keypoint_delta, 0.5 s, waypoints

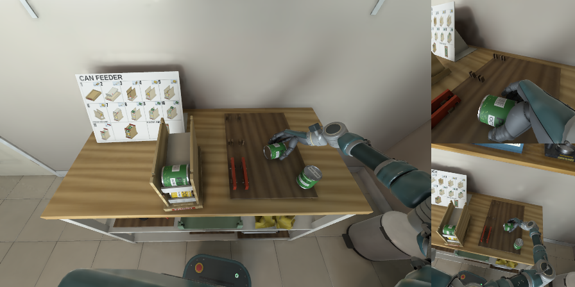R 265 579 423, -59 77 -24, -27 10 96, 77, tips 15 -2 125, 21 90 126, 3 90 126, -13 91 122, -27 90 109. Base. Head 9 52. Camera 1445, 0 79 62, 100 0 0

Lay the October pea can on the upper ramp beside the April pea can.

R406479505641519486644561468t500505500i500500500m501501500r500501500l500503499 B500500500
